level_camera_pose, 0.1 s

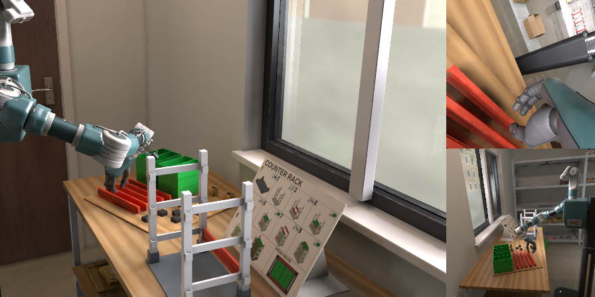R -382 700 1716, -16 93 33, -68 14 -72, 18, tips 15 30 124, 24 63 125, 7 63 125, -10 40 66, -22 39 60. Base. Camera 776, 1 30 95, 100 -2 0
R404675679484593533432514428018t500500500i500500500m500500500r500500500l500500500 B500500500

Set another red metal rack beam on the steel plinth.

R404676679484593533432514428018i500499500r500500499
